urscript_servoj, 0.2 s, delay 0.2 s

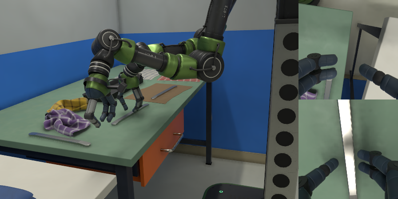R joints -53 29 63 -36 -73 -114, 484 221 831, 0 0 -100, -99 13 0, 31, tips 0 -25 145, 12 23 147, -12 24 146. L joints 42 10 103 -29 -85 -135, 401 582 900, 0 0 -100, -4 100 0, 31, tips 0 24 129, 12 -24 131, -12 -24 131. Torso joints 648. Base. Camera -39 1265 1204, 37 -89 -28, -93 -37 -5
servoj([-0.9332, 0.5059, 1.1011, -0.6235, -1.2791, -1.9976]) # right
rq_move(192) # right
set_thumb([0.000, -0.025, 0.145]) # right
set_index([0.012, 0.023, 0.147]) # right
set_middle([-0.012, 0.024, 0.146]) # right
servoj([0.7335, 0.1730, 1.7965, -0.5145, -1.4868, -2.3530]) # left
rq_move(192) # left
set_thumb([0.000, 0.024, 0.129]) # left
set_index([0.012, -0.024, 0.131]) # left
set_middle([-0.012, -0.024, 0.131]) # left
set_torso([0.648])
set_base([0.000, 0.000, 0.0000])

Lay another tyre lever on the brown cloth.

servoj([-0.9348, 0.5066, 1.0642, -0.6306, -1.2507, -1.9737]) # right
rq_move(191) # right
set_thumb([0.000, -0.025, 0.146]) # right
set_index([0.012, 0.024, 0.147]) # right
set_middle([-0.012, 0.024, 0.147]) # right
rq_move(191) # left
set_thumb([0.000, 0.025, 0.129]) # left
